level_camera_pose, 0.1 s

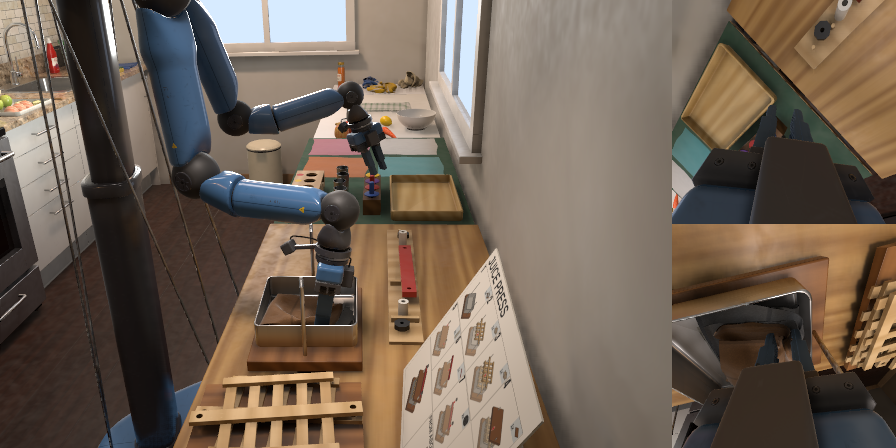R -43 638 1011, -18 98 -13, -2 -14 -99, 23. L 106 537 1650, 34 94 -1, -83 29 -47, 23. Base. Camera 709, -1 40 92, 100 3 0
R489659503482598487498486401023 L527634663534594499417529453023 B500500500

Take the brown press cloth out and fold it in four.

R489659503482598487498486401014 L526634663
